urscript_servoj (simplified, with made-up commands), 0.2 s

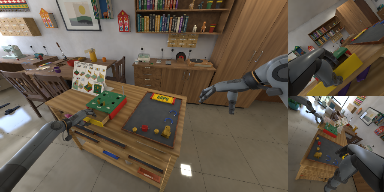R joints 31 61 3 118 91 -94 -10, 520 -260 1163, 1 0 -100, 58 81 1, 96, tips 17 -13 122, 29 106 123, 6 107 125, -18 107 121. L joints -12 51 9 104 91 -30 -43, 568 426 918, 52 -18 -83, -77 33 -55, 42, tips 17 -18 124, 26 -76 125, 6 -76 124, -15 -76 121. Torso joints 690. Base. Head 7 36. Camera 137 11 1461, 81 10 -58, 12 -99 0
right: servoj([0.5433, 1.0689, 0.0608, 2.0541, 1.5860, -1.6456, -0.1727])
right: rq_move(0)
right: set_thumb([0.017, -0.013, 0.122])
right: set_index([0.029, 0.106, 0.123])
right: set_middle([0.006, 0.107, 0.125])
right: set_ring([-0.018, 0.107, 0.121])
left: servoj([-0.2030, 0.8913, 0.1530, 1.8097, 1.5830, -0.5316, -0.7538])
left: rq_move(144)
left: set_thumb([0.017, -0.018, 0.124])
left: set_index([0.026, -0.076, 0.125])
left: set_middle([0.006, -0.076, 0.124])
left: set_ring([-0.015, -0.076, 0.121])
set_torso([0.690])
set_base([0.000, 0.000, 0.0000])
set_head([0.1232, 0.6236])

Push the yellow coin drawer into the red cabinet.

left: servoj([-0.2242, 0.8079, 0.1908, 1.8291, 1.6126, -0.4570, -0.8192])
left: rq_move(145)
left: set_thumb([0.017, -0.017, 0.124])
